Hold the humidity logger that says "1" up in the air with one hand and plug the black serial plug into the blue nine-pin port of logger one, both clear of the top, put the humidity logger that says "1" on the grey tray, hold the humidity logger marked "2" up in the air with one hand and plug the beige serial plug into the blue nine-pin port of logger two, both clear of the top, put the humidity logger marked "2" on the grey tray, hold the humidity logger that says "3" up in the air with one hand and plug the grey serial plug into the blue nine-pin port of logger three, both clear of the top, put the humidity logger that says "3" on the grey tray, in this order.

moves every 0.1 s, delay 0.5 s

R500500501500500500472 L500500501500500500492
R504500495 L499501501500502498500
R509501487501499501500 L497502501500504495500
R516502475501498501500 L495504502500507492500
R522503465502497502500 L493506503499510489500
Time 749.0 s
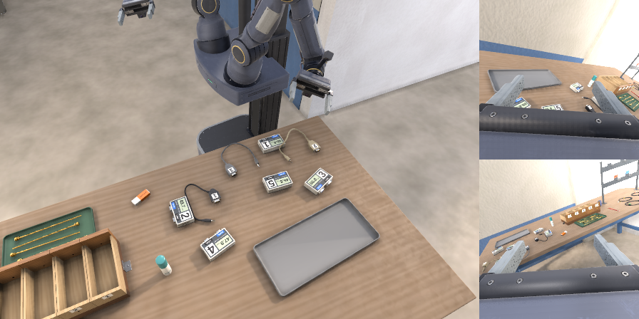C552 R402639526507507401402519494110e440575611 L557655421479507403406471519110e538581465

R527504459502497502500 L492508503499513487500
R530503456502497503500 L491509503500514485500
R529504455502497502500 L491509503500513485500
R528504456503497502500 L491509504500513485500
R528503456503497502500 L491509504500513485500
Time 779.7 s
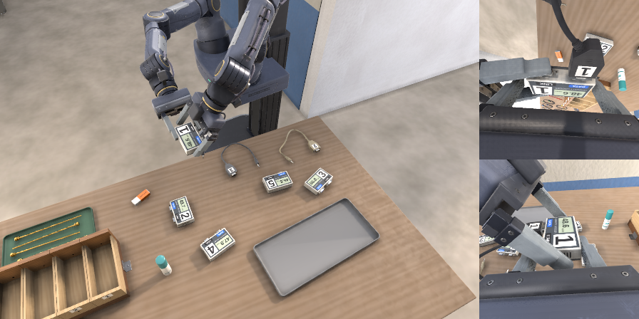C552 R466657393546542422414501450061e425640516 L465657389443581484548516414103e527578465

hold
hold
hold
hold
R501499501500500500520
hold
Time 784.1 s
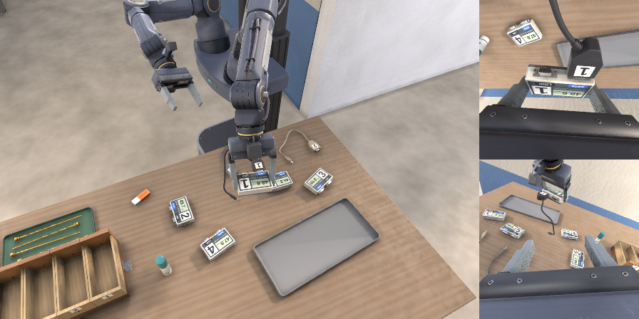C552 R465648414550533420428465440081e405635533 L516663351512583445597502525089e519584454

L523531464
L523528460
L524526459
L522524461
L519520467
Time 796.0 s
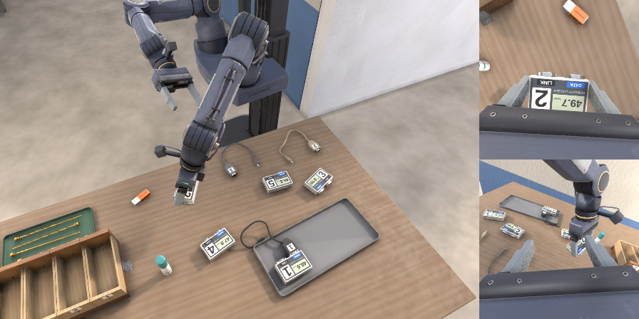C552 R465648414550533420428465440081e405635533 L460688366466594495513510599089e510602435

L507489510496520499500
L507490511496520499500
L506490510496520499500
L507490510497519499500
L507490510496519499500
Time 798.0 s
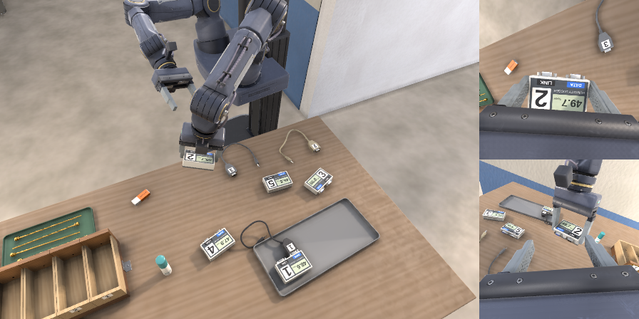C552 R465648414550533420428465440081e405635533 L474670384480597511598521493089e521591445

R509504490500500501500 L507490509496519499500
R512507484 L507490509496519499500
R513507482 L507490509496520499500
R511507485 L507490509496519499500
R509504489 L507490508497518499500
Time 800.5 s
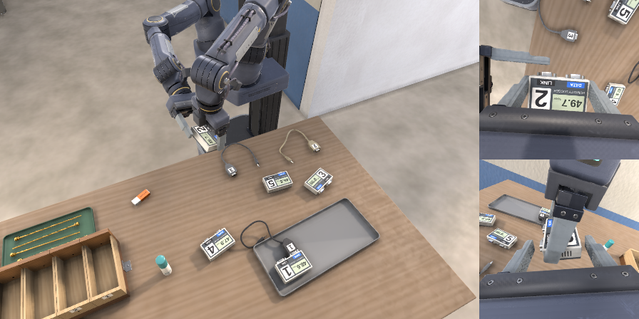C552 R477657394550534420428465440081e425645516 L482659393492599507561510422089e525584455

R501499502500500500460
R500499502500500500460
R500499502500500500490
R500499502500500500490
R500499502500500500490 L500498502499500500500
hold
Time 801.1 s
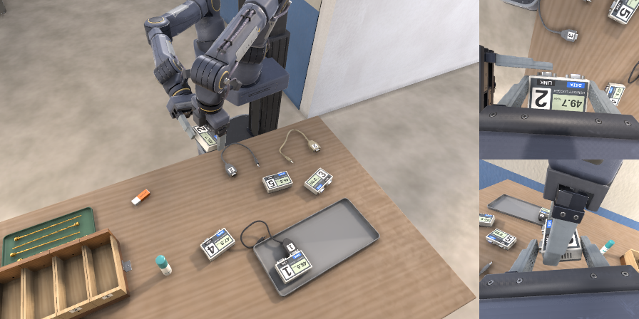C552 R478657394550534420428465440061e426645516 L482659393492599507561510421089e525584455

hold
hold
hold
hold
L501499501500500500521
hold
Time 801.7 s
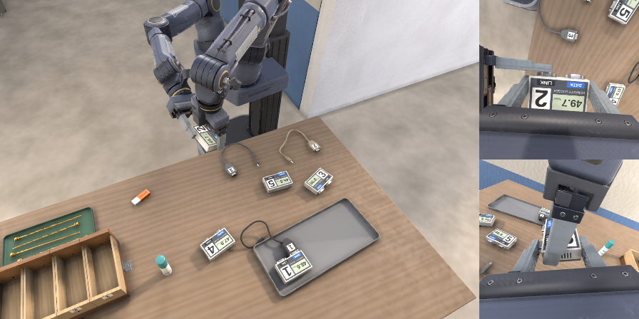C552 R477657394550534420429465440061e426645516 L482659393492599507561510421089e525584455

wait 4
L501493501
L501482501
L504468500
L509458499499498500500
L521466500498493500460
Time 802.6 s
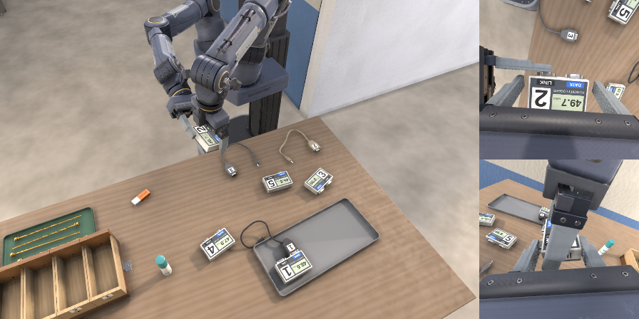C552 R477657394550534421429465440061e426645516 L482659393492599507561510422110e525584455

L535492503497487500460
L545515506497482499460
L548524507497480499500
L548526507496480499461
L548526506496481499500
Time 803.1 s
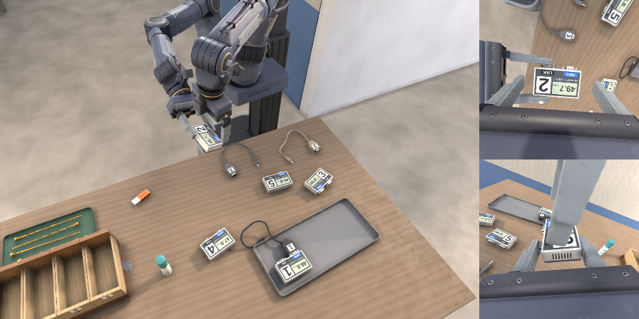C552 R477657394550534421429465440061e426645516 L484646392492600506563509423110e525582458

L549526507496480499500
L548526508496480499500
L547526511496480499500
L545526513496481499500
L544526516496480499500
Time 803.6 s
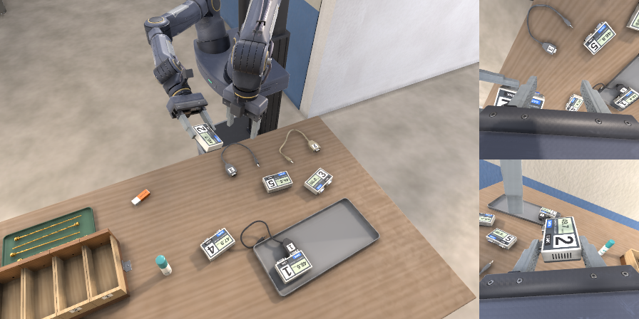C552 R477657394550534421429465440061e426645516 L507654394493600497584505446070e527576469

L541525518496481499500
L540526522497481499500
L539526525497480499500
L538526528496480499500
L536526530496480499500
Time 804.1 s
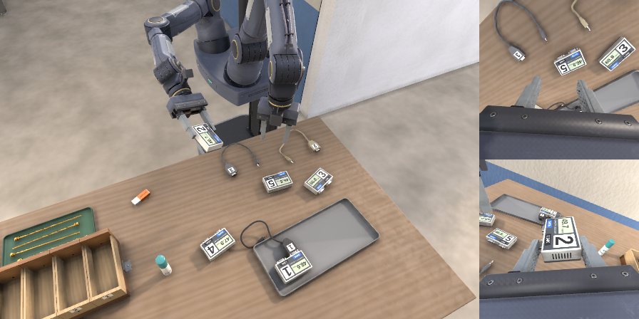C552 R477657394550534421429465440061e426645516 L533670399497599488598501482057e527574475

L535526532496481499500
L534526534496481499500
L533525535496481498500
L531524534497482499500
L527521530498484499500
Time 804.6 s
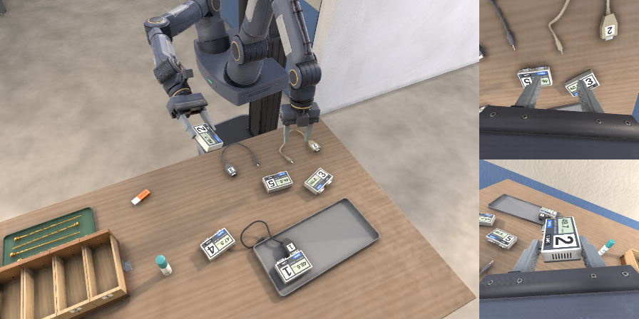C552 R477657394550534421429465440061e426645516 L553684412504598482598500517057e527574476

L520515522498488499500
L511508513498493499500
hold
hold
L500499501
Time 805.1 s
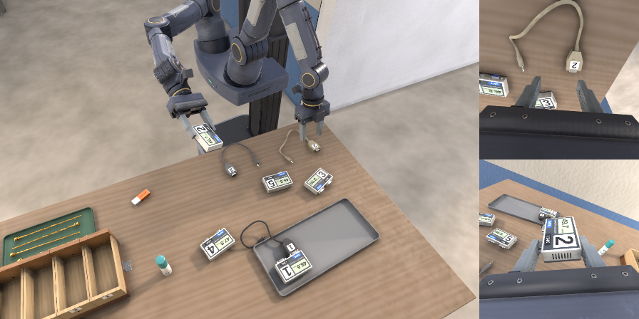C552 R477657394550534421429465440061e426645516 L569697428512597478588500548057e530576472

hold
hold
L501508500500504500500e511505496
L502518499500507501500
L503524500501507501500
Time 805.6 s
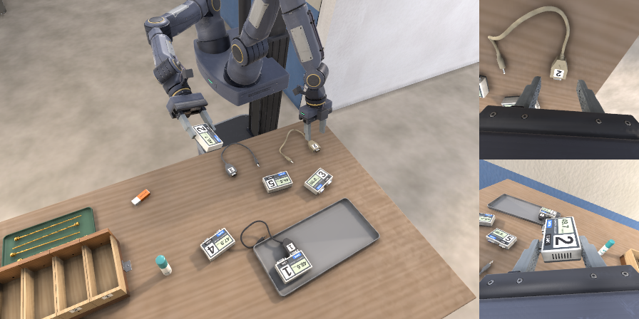C552 R477657394550534421429465440061e426645516 L572699431514596478585500553057e531577471

L502524499500505500500
L501522499
L501518500
L501510500500500500500
hold
L500499501
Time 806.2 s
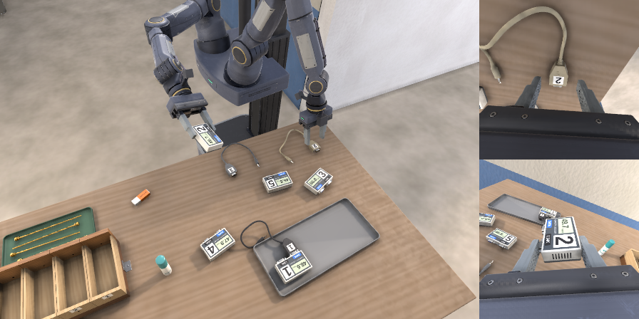C552 R477657394550534421429465440061e426645516 L573708430511597477589500546057e539581466

L500499501500500500460
L500499501500500500460
L500500501500500500460
hold
hold
L500499502500500500460
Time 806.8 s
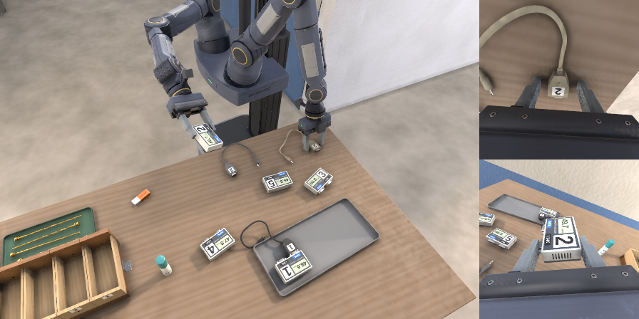C552 R477657394550534421429465440061e426645516 L573713430511597477589500545057e544584464

hold
hold
L501499501
hold
hold
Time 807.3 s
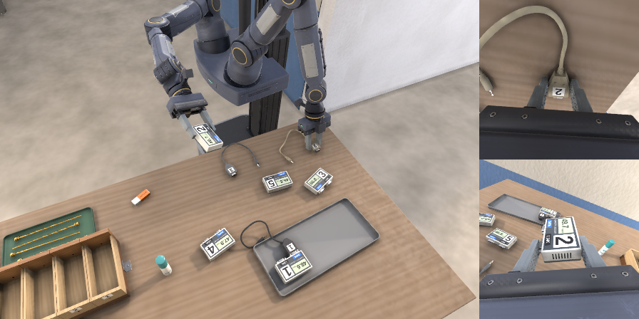C552 R477657394550534421429465440061e426645516 L573713430511597477589500545032e543584464

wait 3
R501498501502502498500 L500488501
R501498500504504496500 L499476500
R501497500507506494500 L498461499
R500497500509507492500 L498452498
R502496500511508491500 L498445497
R502497499512508490500 L497445497500502501500
R502497499511508491500 L491448494500506501500
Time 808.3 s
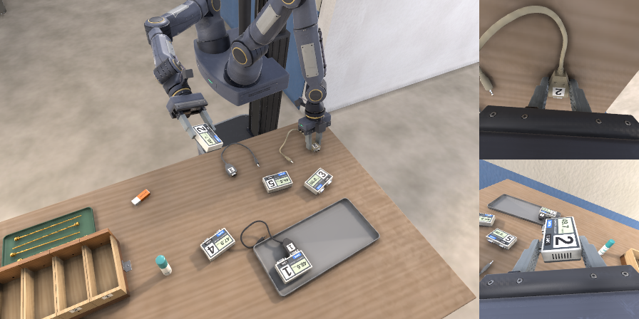C552 R478657394550535421427467440061e427644515 L573710429512597477589500545032e539582465

R501498499510507492500 L484451491500511502500
R501498500507506494500 L478464488501515503500
R501498501504504496500 L475477487501518503500
R501498501502502498500 L474487486501519503500
L473489487501520503500
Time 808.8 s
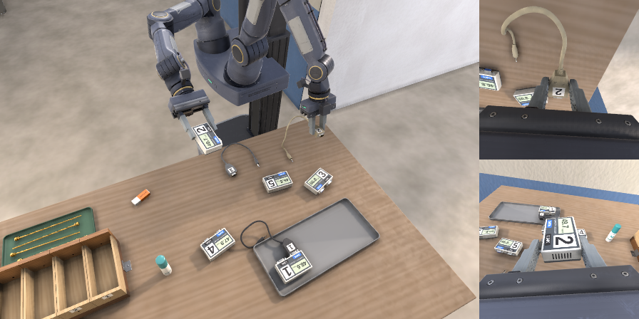C552 R478656392545542421416490446061e431638514 L571685428511597477590500544032e523572480

L474489487501520503500
L474489488501519503500
L474489488501519503500
L473489488501519503500
L473489488501520504500
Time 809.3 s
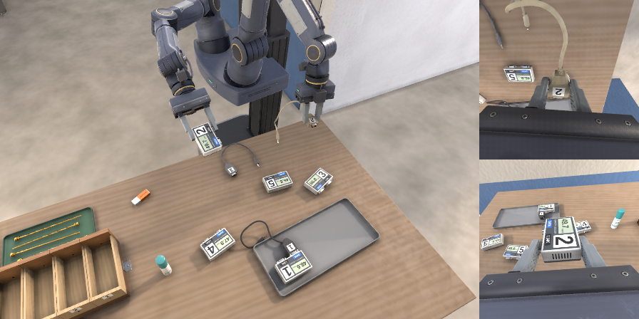C552 R478656392543546422412502453061e434636513 L559671421500597477599504516032e520570486

L473489488501520504500
R501499502 L473489488501519503500
L474489488501519503500
L474489489501519503500
L474489489501519503500
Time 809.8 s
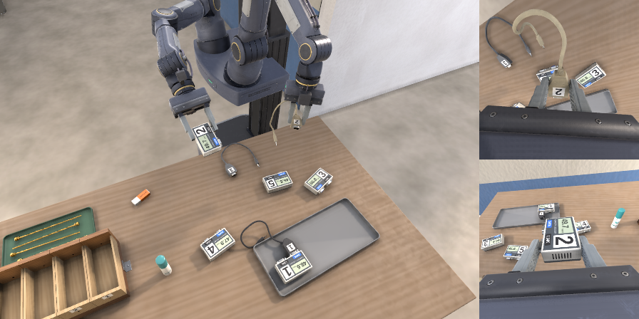C552 R478656392543546422412502453061e434636513 L545666414488598482598508482032e521570486

L475489489501519503500
L475489489501519503500
L474489488501520503500
L474489489501519503500
L472491488501519503500
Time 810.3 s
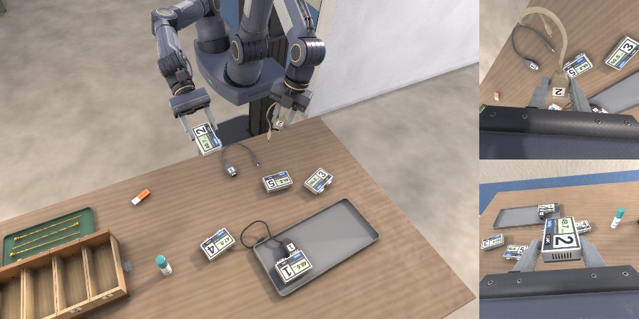C552 R478656392543546422412502453061e434636513 L531660407478597490585514450032e524572482

L469493487501518503500
L467500486501514503500e508511477
L466507487500508502500
L473510490500504501500
L479508494
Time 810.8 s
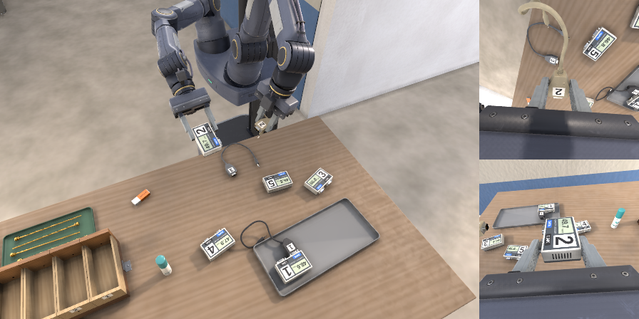C552 R478656392543546422412502453061e434636513 L518655401472596501562519424032e527575473

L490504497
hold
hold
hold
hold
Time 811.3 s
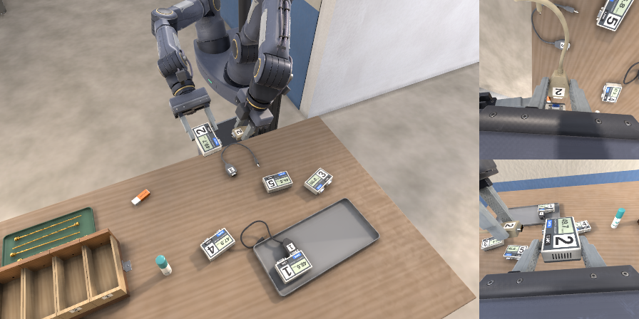C552 R478656392543546422412502453061e434636513 L502658394470595508546522414032e529579464

hold
hold
hold
hold
hold
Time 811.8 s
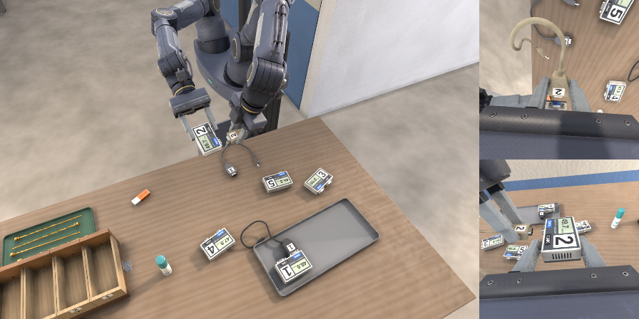C552 R478656392543546422412502452061e434636513 L500658393469595508546522414032e529580463

hold
hold
hold
hold
hold
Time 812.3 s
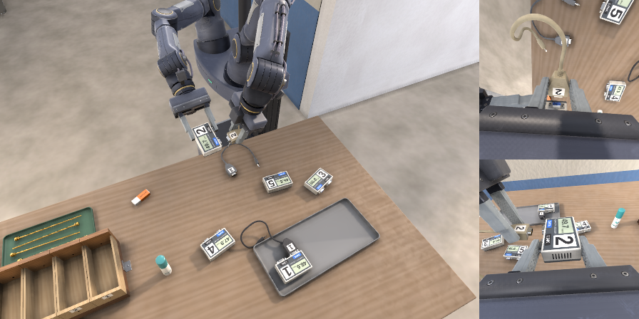C552 R478656392543546422412502452061e434636513 L500658393469595508546522414032e529580463

hold
hold
hold
hold
hold
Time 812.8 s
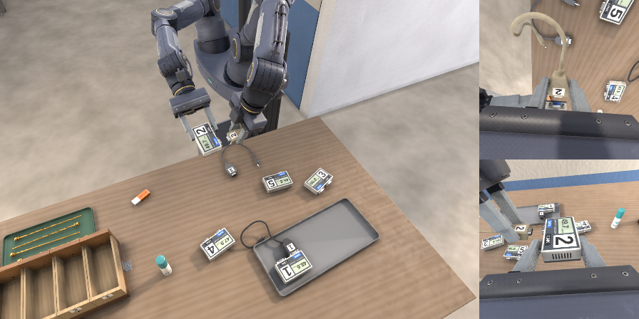C552 R478656392543546422412502452061e434636513 L500658393469595508546522414032e529580463

hold
hold
hold
L500499502498499505500
L499499501495498509500
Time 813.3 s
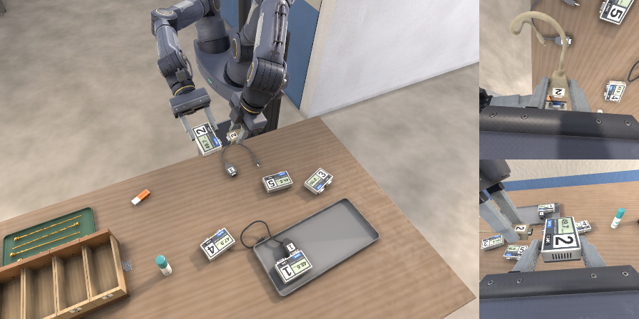C552 R478656392543546422412502452061e434636513 L500658393469595508546522414032e529580463

L496499499495498509500
L492498497497498506500
L490499496499499504500
L492499497499500502500
L495499498
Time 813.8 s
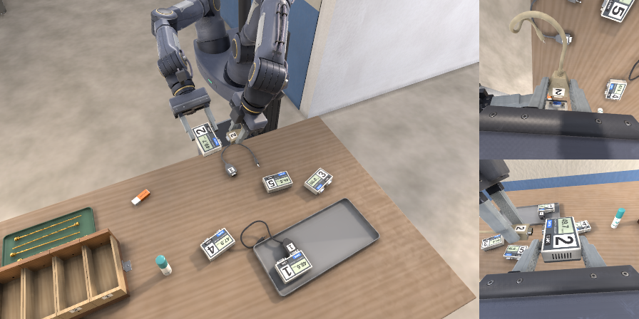C552 R478656392543546422412502452061e434636513 L500658393463593505546523414032e529579465

L497499500
R501498502 L497499500
R502498502500499500500 L497499500
R503498503500498499500 L496499499
R505499504 L495499499499500501500
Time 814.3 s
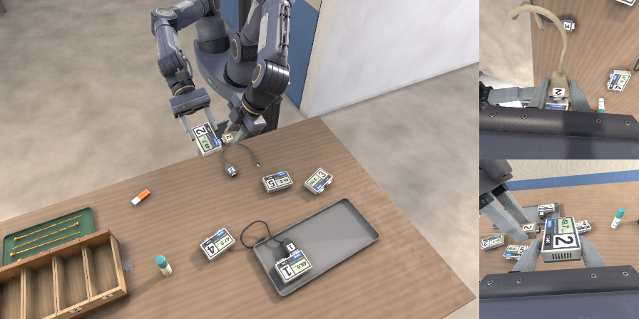C552 R478656392543546422412502452061e434636513 L496658391458591502546523414032e529579464

R505498505500498499500
R506498505
hold
hold
hold
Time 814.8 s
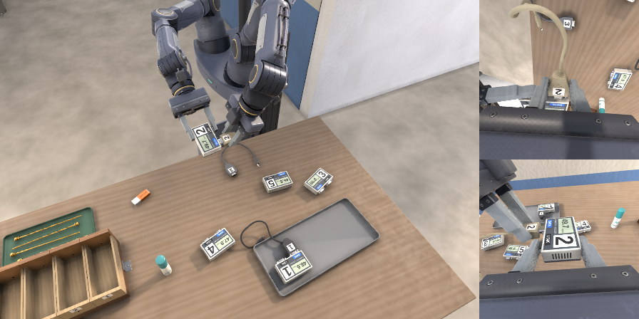C552 R478656392543546423412502452061e434636513 L495658390458591502546523414032e529580464

hold
hold
R507499505500497499500 L496499499
R508499505500496499500 L494499498
R510499506500495499500 L492498497499499502500
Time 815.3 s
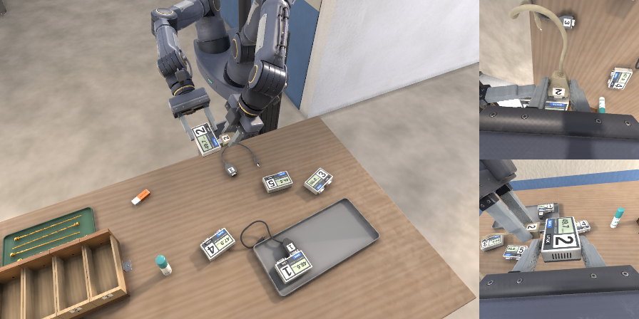C552 R478656392542547422412502453061e434636513 L494658390458591501546523414032e529580463

R512498508501494498500 L491498497
R513498508
hold
R510498505500497499500 L498498500499500501500
R506498504500499500500 L500499502
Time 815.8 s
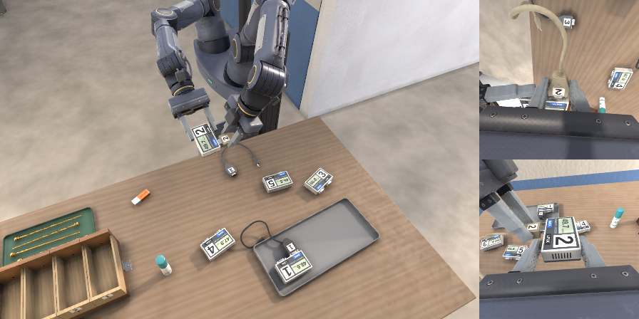C552 R478656392543546422412502453061e434636513 L494659390458591502546523414032e529580463

R503499502499500500500 L502499503500500500500
R500499501499501500500 L502499504
R498499500 L502499504500500499500
hold
R499499500500501500500 L501499503
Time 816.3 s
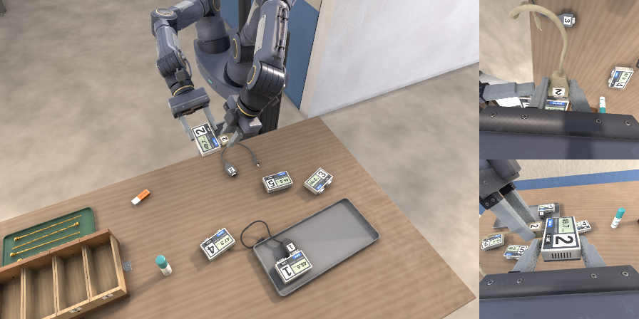C552 R478656392543546423412502452061e434636513 L494658389457590502546523414032e529580463

R500499501500501500500 L500499502
hold
hold
hold
L500499502500500501510
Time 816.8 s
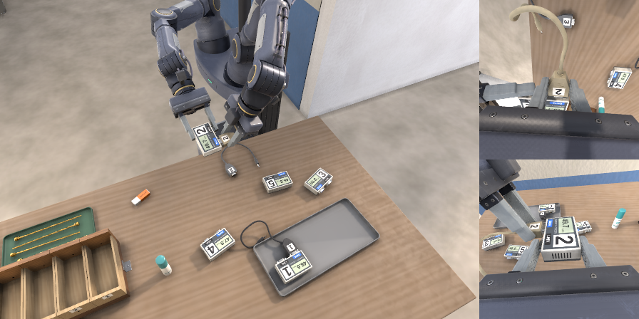C552 R478656392543546423412502452061e434636513 L494658390458591501546522414032e529580463

L500499502500500501509
hold
hold
hold
hold
L503493501
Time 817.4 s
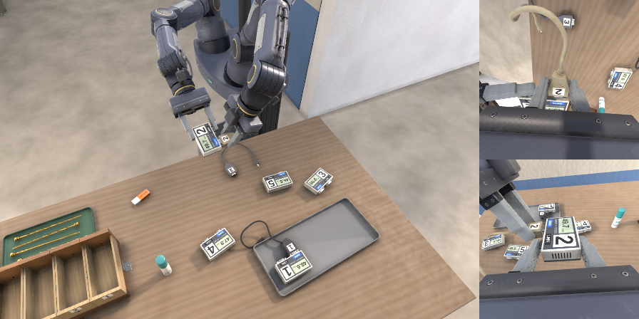C552 R478656392543547423412502452061e434636514 L494659390458591501546523414032e529580463

L506483500
L504476498500500500540
L498475497500500500540
L491478496500500501540
L486483496499500501540
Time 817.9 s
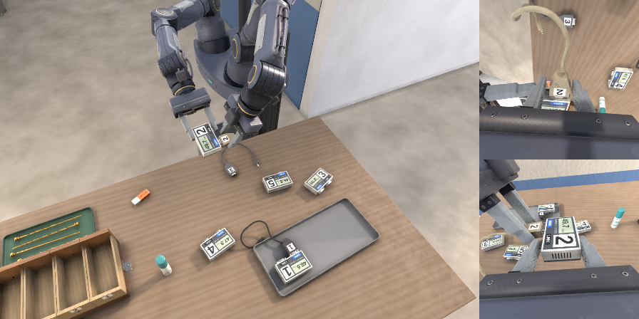C552 R478656392543546422412502453061e434636513 L494658390457590501546523414041e529580463

L483488496499500501540
L482493498499500502536
L483497500499500502500
L483500501499500502500
L484503502
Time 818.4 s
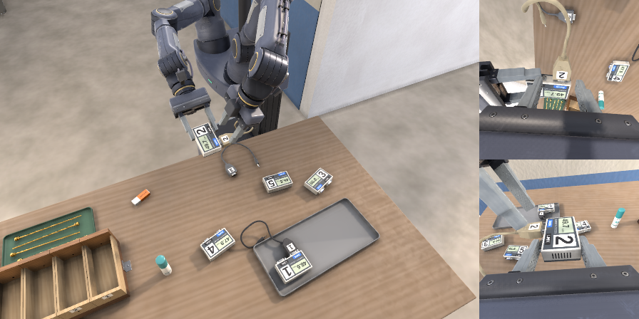C552 R478656392543546422412502453061e434636513 L493648388457590501546523414066e529579464

L486509503499500501500
L489514503499500501500
L492519504
L494520504
L496518504
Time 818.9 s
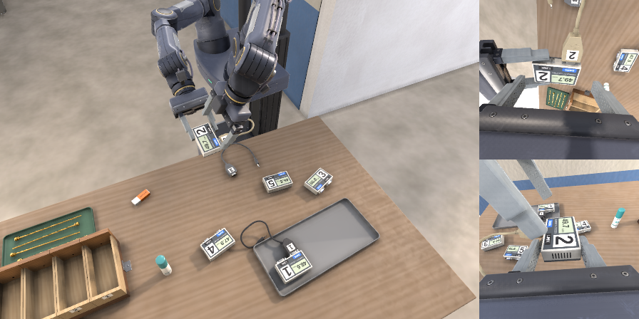C552 R478656392543546422412502453061e434636513 L484646387454589500545523414110e528580462

L497513504
hold
L500501502
hold
L501499501500500500460
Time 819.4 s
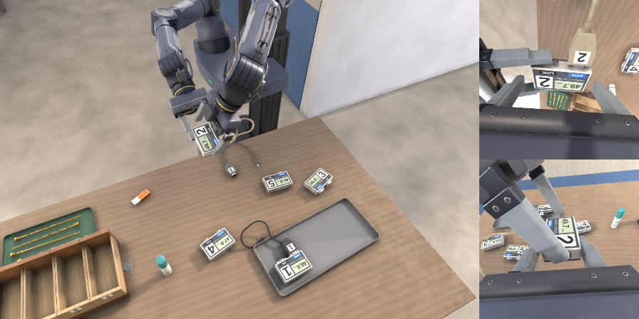C552 R478656392543546422412502453061e434636513 L479655388454589499545523414110e528581461

L500498501500500500460
L500498501500500500460
hold
L501499502499500500460
L501499502499500500460
L500499503500500500490
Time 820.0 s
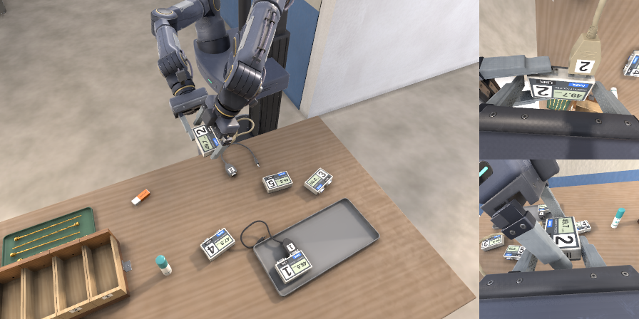C552 R478656392543546422412502453061e434636513 L478657388454589500545523414110e528581460

L500499502500500500490
L500499502500500500490
hold
hold
hold
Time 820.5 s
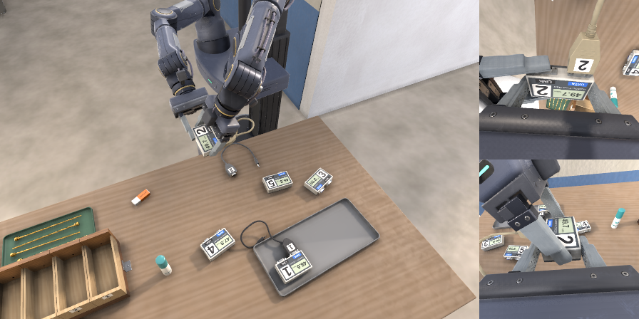C552 R478656392543546422412502453061e433636514 L478657388454589499545523414089e528581460

hold
R500499501500500500520
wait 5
R498496506
R494491514
R488485525
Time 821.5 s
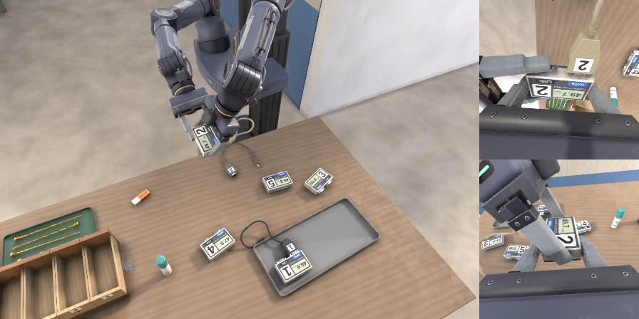C552 R478656392543546422412502453071e434636513 L478658388454589499545523414089e528581460

R483484535501500501500
R486491534502499502500e472478523 L504498500500498500500
R497506523504499503500 L510499496500495499500
R507517511506499503476 L519499491499490499500
R510518504505499503500 L525500486499485498500
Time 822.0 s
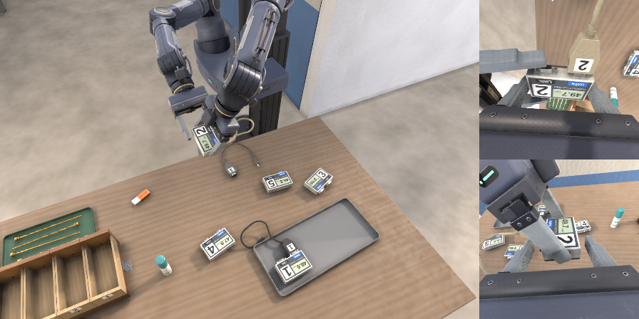C552 R477654395543546422412502453081e427633517 L478658388454589499545523414089e528581460

R508516502504499502500 L529500485499482497500
R507516501504499502500 L531499484499481497500
R507516501504499502500 L532499484498481497500
R508516501503500503500 L534499483498480497500
R508516501503500503500 L533499484499481497500
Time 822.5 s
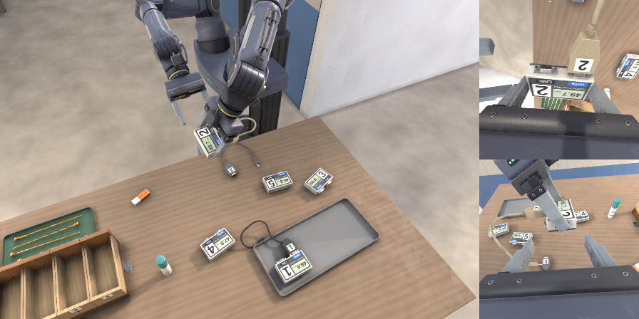C552 R474655406542553426412501452081e421626523 L483658385455589494554522418089e528581462

R508515501503500502500 L533499484499481497500
R508515501504499502500 L533500484499481497500
R507515501504499502500 L533499484499480497500
R508515501504500503500 L533499485499480497500
R508516501503500503500 L533499485498480497500e504504494
